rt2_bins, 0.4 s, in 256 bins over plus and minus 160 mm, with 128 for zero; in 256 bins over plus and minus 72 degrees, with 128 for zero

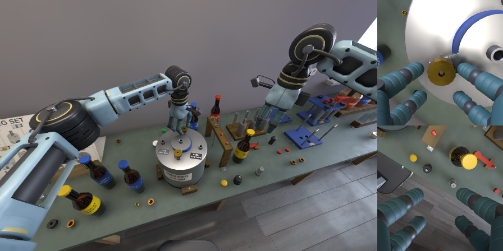R 447 -254 1071, 0 0 -100, 76 -65 0, 35, tips 18 -26 131, 19 26 131, -19 26 131, -19 -26 131. L 540 32 951, 0 0 -100, -88 47 0, 36, tips 19 27 131, 19 -26 131, -19 -23 130, -19 23 130. Base. Head 0 45. Camera 136 -1 1369, 70 0 -71, 0 -100 0

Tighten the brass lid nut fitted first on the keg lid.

0 128 128 128 128 128 128 176 128 128 128 128 128 128 128 128 128 128 128 128 127 129 128 128 128 128 198 128 123 128 128 132 128 128 132 128 128 124 128 128 128 128 128 128
